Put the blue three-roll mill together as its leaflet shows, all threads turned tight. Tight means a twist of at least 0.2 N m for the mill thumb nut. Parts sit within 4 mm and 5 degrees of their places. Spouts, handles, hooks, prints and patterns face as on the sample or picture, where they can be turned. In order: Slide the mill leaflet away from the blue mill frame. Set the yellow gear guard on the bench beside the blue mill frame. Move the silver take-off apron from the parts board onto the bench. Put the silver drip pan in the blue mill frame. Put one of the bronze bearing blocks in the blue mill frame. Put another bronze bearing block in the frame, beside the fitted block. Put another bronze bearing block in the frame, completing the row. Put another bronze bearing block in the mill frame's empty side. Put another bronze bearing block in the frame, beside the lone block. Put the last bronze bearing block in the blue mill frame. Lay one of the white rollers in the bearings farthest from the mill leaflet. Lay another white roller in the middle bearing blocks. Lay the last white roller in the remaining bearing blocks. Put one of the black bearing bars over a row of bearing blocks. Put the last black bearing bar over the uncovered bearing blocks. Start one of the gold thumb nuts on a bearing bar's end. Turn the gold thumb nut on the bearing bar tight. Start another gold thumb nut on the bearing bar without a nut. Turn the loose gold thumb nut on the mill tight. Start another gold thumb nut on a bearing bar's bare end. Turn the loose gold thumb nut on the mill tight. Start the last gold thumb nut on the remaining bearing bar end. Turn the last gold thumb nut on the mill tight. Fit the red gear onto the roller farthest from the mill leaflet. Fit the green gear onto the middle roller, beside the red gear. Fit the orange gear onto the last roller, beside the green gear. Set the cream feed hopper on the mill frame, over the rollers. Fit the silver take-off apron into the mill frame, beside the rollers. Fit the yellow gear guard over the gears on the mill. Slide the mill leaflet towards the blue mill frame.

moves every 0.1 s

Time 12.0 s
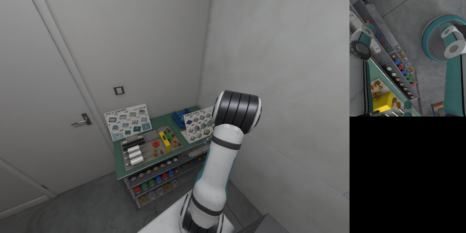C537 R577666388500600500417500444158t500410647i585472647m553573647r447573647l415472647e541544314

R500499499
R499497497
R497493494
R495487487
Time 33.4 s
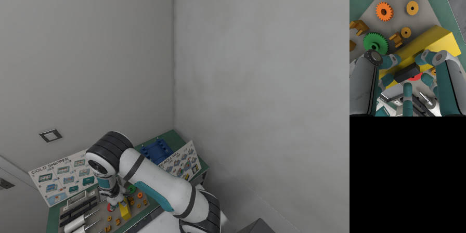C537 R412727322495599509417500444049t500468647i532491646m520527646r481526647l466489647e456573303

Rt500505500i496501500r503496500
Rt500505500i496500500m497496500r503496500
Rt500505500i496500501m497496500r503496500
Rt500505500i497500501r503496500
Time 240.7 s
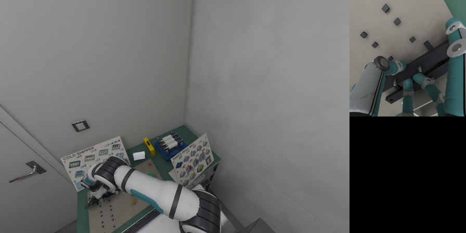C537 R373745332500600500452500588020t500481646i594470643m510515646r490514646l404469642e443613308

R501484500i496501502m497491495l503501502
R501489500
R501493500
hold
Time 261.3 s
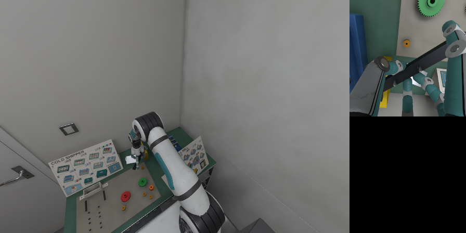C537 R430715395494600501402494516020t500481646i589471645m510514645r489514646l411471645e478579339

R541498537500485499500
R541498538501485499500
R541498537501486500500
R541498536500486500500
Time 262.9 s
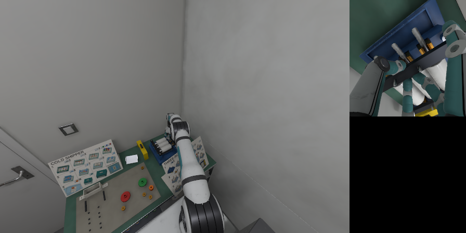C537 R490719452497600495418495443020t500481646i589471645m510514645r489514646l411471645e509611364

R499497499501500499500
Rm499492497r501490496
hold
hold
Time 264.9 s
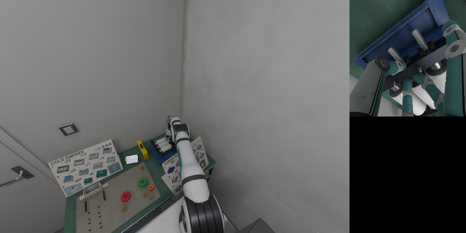C537 R490726452495600496418493443020t500481646i589471645m510514646r489514646l411471645e509616365

R500498499
hold
hold
R501499499t500511494m499494497r501493497
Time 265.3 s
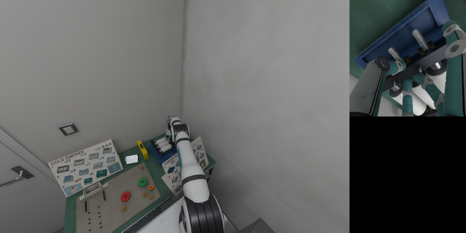C537 R490726452495600496418494443020t500481646i589471645m510514646r489514646l411471645e509616365

R502499499t500504498m500498499r500497499
R502499499t500499500m501500500r499500500
R502499500m501500500
R502499500t500499500m501500500r499500500
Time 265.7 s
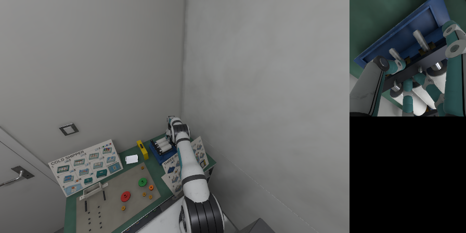C537 R490726452495600496418493443023t500480647i589471645m511516646r489516647l411471645e509617365

R503499499t500499500m501500500r499500500
Rt500498500i502499499m502501500r498501500l498499499
Rt500499500m502500499r498500499
R501499499t500496500i503499499m504502499r496503499l497499499
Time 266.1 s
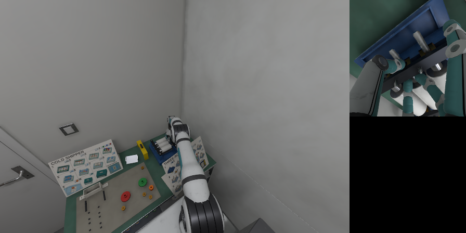C537 R491726452495600496418493443028t500478647i591470645m512518646r488518647l410471644e510616365

R500499499i512496493m504502499r496503499l489496494
R499496498i513496492m504503500r496503499l487496492
R499492497i516495489r499502500l487496492
R499486498i511496491m500501501l488496491
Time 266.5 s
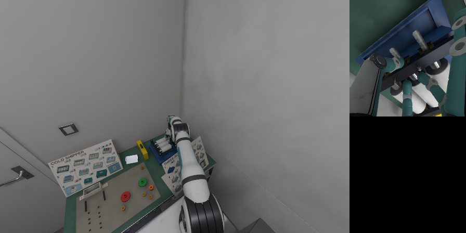C537 R490724452495600496418494443036t500475647i606466635m516521646r484521646l396466636e509615365

R499484498i509497493r501500501l491497493
R499486498l493498494
R500489499i503499498
Ri504499496
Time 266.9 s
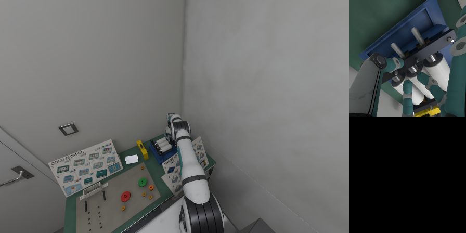C537 R490719452495600496418494443035t500475647i610464632m515521647r485521647l388464630e509610365

Ri503499497
R500499498
hold
hold
Rt500499500
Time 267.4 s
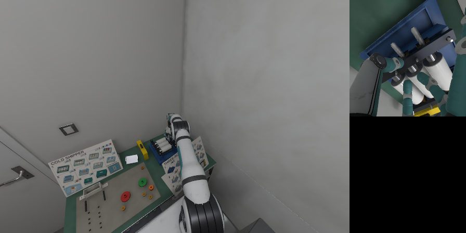C537 R490719452495600496418494443035t500475647i613463629m515521647r485521647l388464630e509610364

R501499499t500490503i496501503m505507503r495507503l503501503
Rt500470506i488504510m517524506r483524506l512503509
Rt500450503i479507514m529540503r471541503l521507514
Rt500450498i477508514m532544497r468544497l523507514
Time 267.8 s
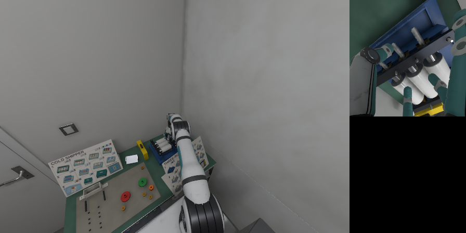C537 R490719452495600496418494443106t500437652i599468640m535549653r465549653l402468640e509610364

Rt500464494m523532494r477532494
hold
Rt500492497l504501502
Rt500497499l502501501
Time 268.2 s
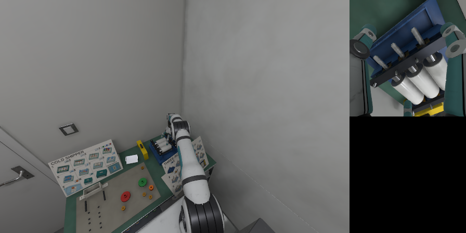C537 R490719452495600496418494443158t500411647i586472646m552572647r448572647l414472646e509610365

hold
Rt500506500i497501500m499499499r501499499l502501500
R498498497t500511501i494502501m497496500r503496500l505502500
R495498494t500512500i491503500m496493500r504494500l508503500
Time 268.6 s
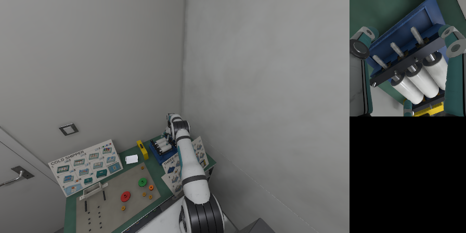C537 R489719451495600496418494443153t500418647i582474647m550570647r450570647l418473647e509610364

R491497490501499500500t500509500i490503500m495492500r505492500l510503500
R487495486t500506500i490503500m494492500r506492500l510503500
R484494484500498500500t500505500i490503500m494492500r506491500l510503500
R483494483500498500500i490503500m493491500r506491500l510503500
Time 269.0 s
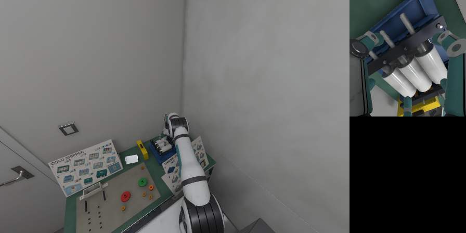C537 R483717445495600496420494441131t500427647i569477647m543560647r457559647l430477647e506603363

R482495482500498500500t500504500i489503500m493491500r506491500l510503500
R483495482501498500500t500505500i489504500m493491500r507491500l510503500
R483495482501498500500t500507500i489504500m494491500r507491500l510503500
R482495482500498500500t500508500i489504500m494491500r507491500l511503500
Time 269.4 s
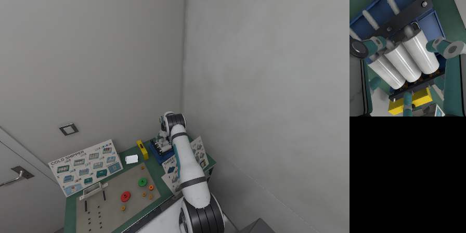C537 R475715438495600498421495439109t500433647i557482647m536549647r464549647l442481647e502595359

R482497482500498499500t500508500i489503500m493491500r507491500l511504500
R482498482500498499500t500508500i489503500m493491500r507491500l511504500
R482499482500498500500t500509500i489504500m493490500r507491500l511504500
R483498482500498500500t500509500i488504500m493490500r507490500l511504500
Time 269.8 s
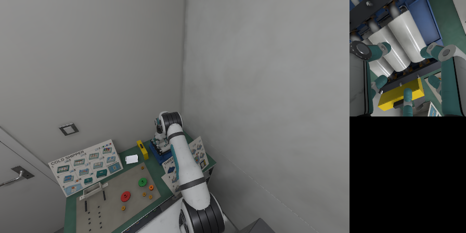C537 R467715430497600497423496436085t500444647i544486647m528538647r472538647l455485647e498590356

R483499481500498500500t500509500i488504500m493490500r507490500l511504500
R482499482500498500500t500510500i488504500m493490500r507490500l511504500
R482499482500497500500t500511500i489504500m493490500r507490500l512503500
R483499482t500511500i494502500m493491500r507491500l512503500
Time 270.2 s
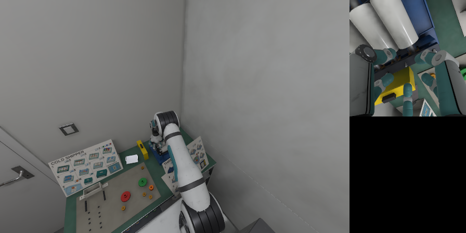C537 R459715422497600498426496433058t500456647i531490647m520527647r480527647l468489647e493587353

R483499482501498500500t500511499i494502499m496495499r504495499l506502499
R483499482501498500500t500511499m497496499r503496499l505502499
R482499482500498500500t500511500i497501500
R483499483500498500500t500501500i496501499m497496499r503496499l505502499
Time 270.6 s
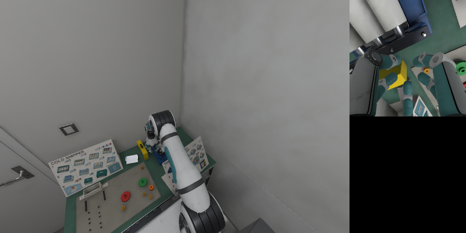C537 R451715414497600498427497431041t500469647i526492646m516522646r484522646l474492646e489584349

R483499483500498500500t500504498i490503496m494492496r506491496l510503496
R483500482500498500500t500502500i499500500m500500501r500500501l500500501
R484503484500498500500t500502500i499500500m500499500r500499500l501500500
R486507485500498500500t500506498i495502498m497496498r503496498l505502498
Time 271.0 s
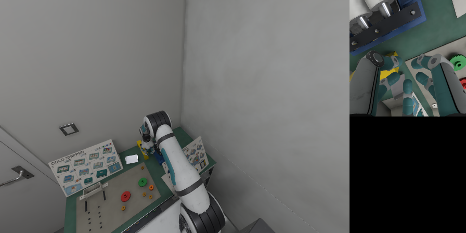C537 R443716407498600499430498429035t500471646i523493645m514519646r486519646l478493646e484582346

R488513487500498500500t500501500i503499501m502503501r498503501l497499501
R489517488501498500500t500501501
R490518489501498500500
R490518489500498500500
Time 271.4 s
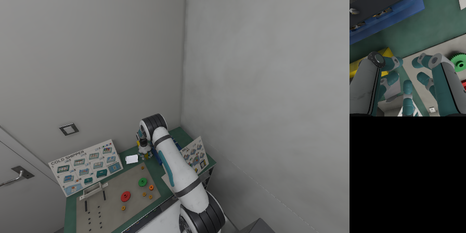C537 R439723403498600500432498427037t500473646i524492646m515521646r485521646l476492646e480586345

R491519489500498500500
R491519490500498500500
R490519490500497500500
R490519490501498500500
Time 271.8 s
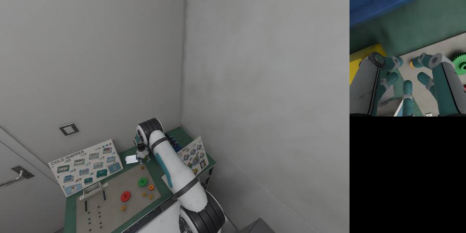C537 R433733398499600499435499424038t500473647i525492646m516522647r484522647l475492647e475592345

R491519489501498500500
R490519489
R491517490500498500500
R493515491500498500500
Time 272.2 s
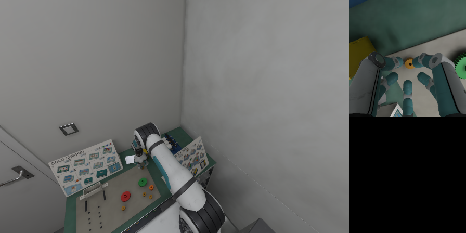C537 R429741393500600500437499422038t500473647i525492646m516522647r484522647l475492647e471598344

R495510494
R497506497501499500500
hold
R501500499500500500500
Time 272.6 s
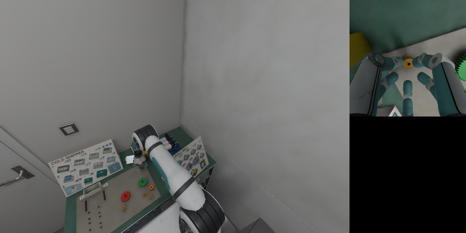C537 R427744392500600500438500422038t500473647i525492646m516522647r484522647l475492647e469601344

hold
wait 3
R503499500
hold
hold
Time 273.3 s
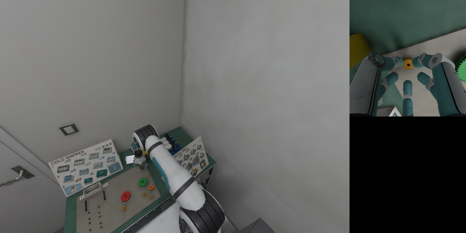C537 R428744392500600500438500422038t500473647i525492646m516522647r484522647l475492647e469601344

hold
R501501500
R502505499
R502510499
R502512499
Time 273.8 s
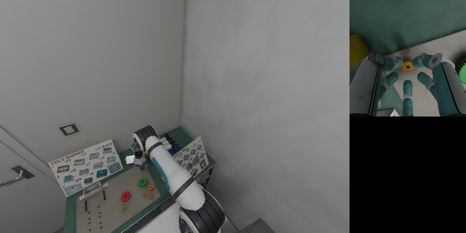C537 R428747392500600500438500422038t500473647i525492646m516522647r484522647l475492647e469603344

R502512499
R502511499
R501506500
R501503500
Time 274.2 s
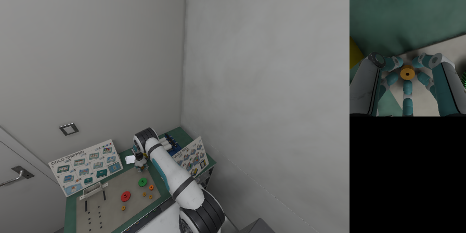C537 R428752391500600500438500422038t500473647i525492646m516522647r484522647l475492647e469607345

hold
hold
Rt500502500i499500500m499499500r501498500l502500500
Rt500506500i496501500m497496500r503496500l505502500
Rt500509500i493502500m495493500r505493500l508503500
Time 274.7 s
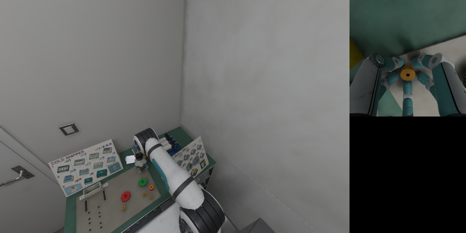C537 R428752392500600500438500422035t500475647i524492646m515521647r485520647l476492647e469608345

Rt500505500i490503500r503496500l505502500
Rt500505500i496501500r503495500l505502500
Rt500504500i495502500m497496500r503496500l505501500
Rt500504498i496502497m497495497r504495497l506502497
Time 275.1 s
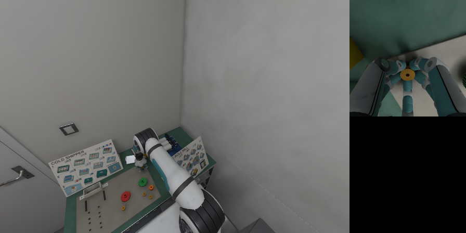C537 R428752392500600500438500422022t500481647i519494647m511516647r488516648l481494648e469608345

Rt500507496i490504494m494491494r507491494l511503494
Rt500508494i488504492m493490492r507490492l512504492
Rt500508495
Rm493491494r507491494
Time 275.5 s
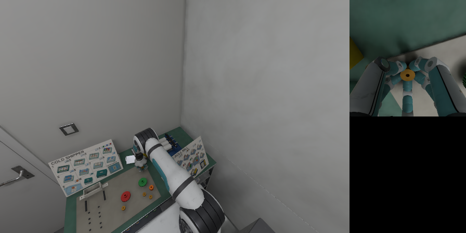C537 R428752392500600500438500422019t500482646i517494646m511514646r489514646l483495646e469608345

R501497500i489503494
R501496500l512503494
R501492499
R502488499
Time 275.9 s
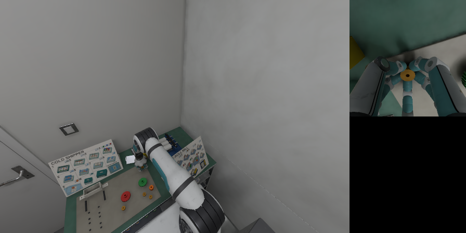C537 R428751392500600500438500422020t500483646i517494646m511514646r489514646l483495646e469606345

R502485500499499500500
R501483500
R501486500
R501490499
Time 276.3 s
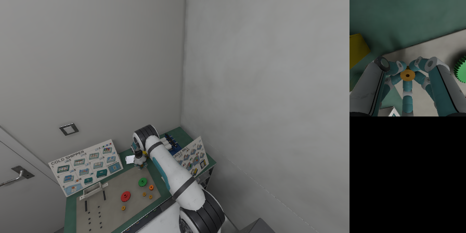C537 R428744392500600500438500421020t500483646i517494646m511514646r489514646l482495646e470601344

hold
R501498500
hold
hold
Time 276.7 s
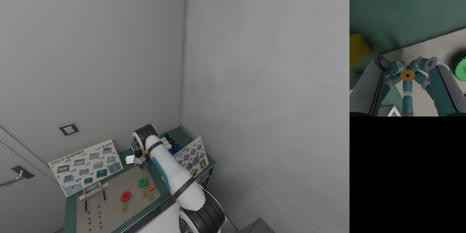C537 R428743392500600500438500421020t500483646i517494646m511514646r489514646l482495646e470601344

R503493500
R506487501500498500500
R509476503500496500500
R512467504500494500500r508491494l512502494
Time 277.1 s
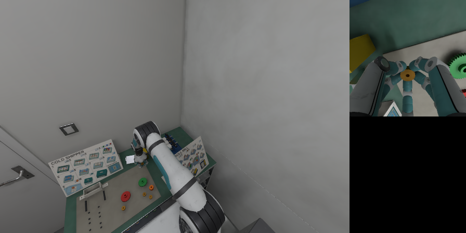C537 R431736393500600500442500419020t500483646i517494646m511514646r489514646l482495646e472596343

R514458506501492500500t500508496i488503494m492490494r509491493l513502493
R517455506500491500500t500507497i489503495m493491495r508491494l512502494
R520458507500491500500t500509496i487504493m492490493r509490493l514503492
R524464509500492500500t500510495i485505492m491488492r510489492l516503492
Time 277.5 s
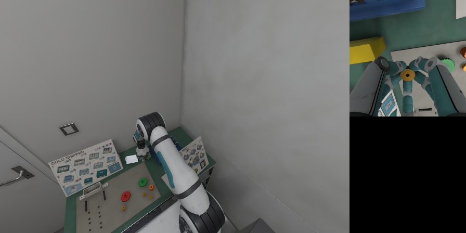C537 R438718396500600501453500412019t500482646i518494646m511514646r489514646l483495646e478581341

R531475512500491500500t500512493i483505490m489487490r511487490l517504490
R538485516500491500500t500511494r511487491
R542495518500491500500
R544501518500492500500m490487491
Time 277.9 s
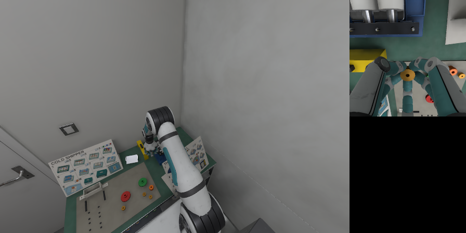C537 R455713403499600500466500406019t500483646i517494646m510514646r489514646l483495646e488574342

R541505517500493500500t500507496i489503494m493492494r508492494l512502494
R535506514500493500500
R524506509500495499500
R515504505501497499500
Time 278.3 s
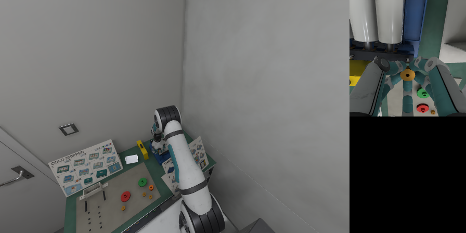C537 R467716409500600500474500403019t500482646i518494646m511514646r489514646l483495646e495576347

R507502502
hold
R500499499500500500500
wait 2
R500500500
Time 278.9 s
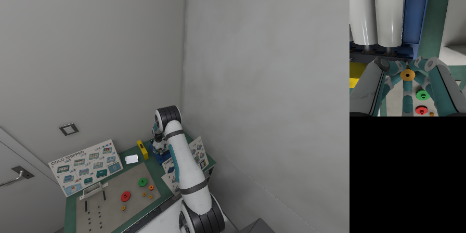C537 R468716409500600501475501403019t500482646i518494646m511514646r489514646l483495646e495576347

R500502500
R500506499
R500509499
R500509500
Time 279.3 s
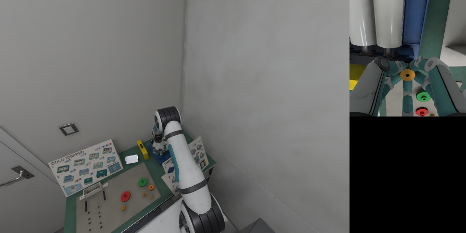C537 R468719409500600501475501403019t500482646i518494646m511514646r489514646l483495646e495578349

R501508499
R501505499
R501502499
hold
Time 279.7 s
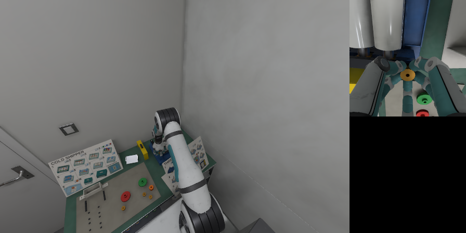C537 R468722409500600501475501403019t500482646i518494646m511514646r490514646l483494646e494580349

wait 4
R500499499
Rt501508496i488503494m493492495r507493495l512501494
hold
Rt501508496
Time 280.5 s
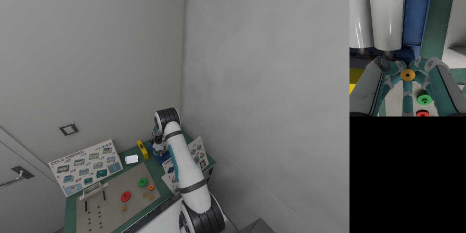C537 R468722409500600501475501403019t500482646i518494646m511514646r490514646l483494646e494580349

Rt501508496l512502494
Rt501510495i485504492m492489493r509491493l515503492
R500500499t501512494i484505491m491488492r510489492l516503491
R500501499500503500500t501512493i483505490m490487491l517503490
R500501499500521501500t501512493
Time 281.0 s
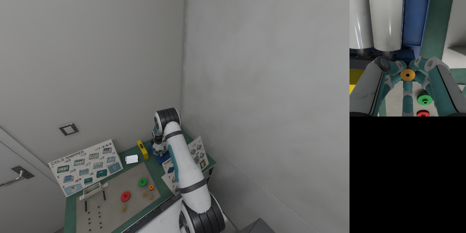C537 R468722409500600501473501404019t500482646i518494646m511513646r490514646l483494646e494580350

R500500499500542501500t501512494
R500500499499551500500
R500500499499552500500
R500500499500552501500
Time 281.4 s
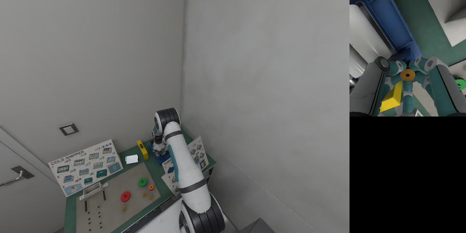C537 R468722409500600500417500444019t500482646i517493646m511513645r490514645l483495646e494581350

R500500498500552501500
R500500498500553500500
R500500498499553500500t501512493i483506490m489489492r509489492
R500500498499552501500
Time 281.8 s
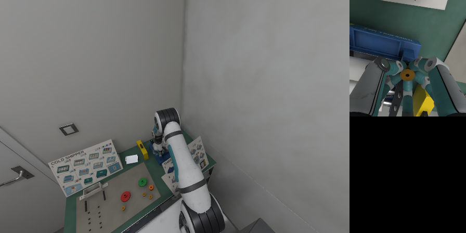C537 R468722409500600501400500510019t500482646i517493646m511513645r490514646l483494646e494581350

R500500498500552501500
R500500499500553500500
R500500499500553500500
R500500499500552501500
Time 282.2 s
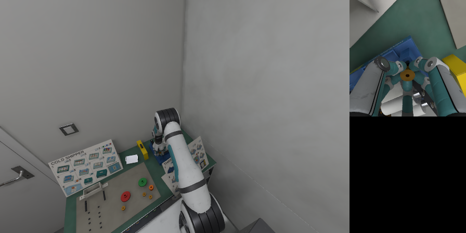C537 R468722409500600501446499584019t500483646i517494645m510514646r489514646l483494646e494581350

R500500499500552501500
R500500499499553500500
R500500499499552500500
R500500498500552501500
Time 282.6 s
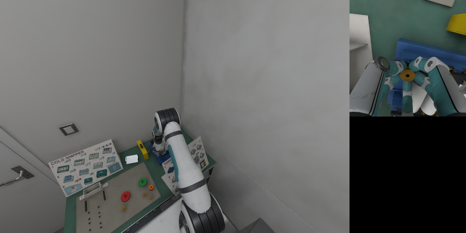C537 R468722409500600500522500598019t500483645i517494645m510514646r489514646l483495646e494581350

R500500498500552501500
R500500499500552500500
R500500499500552500500t501511494m490487491r511488492l517502491
R500500499500552500500
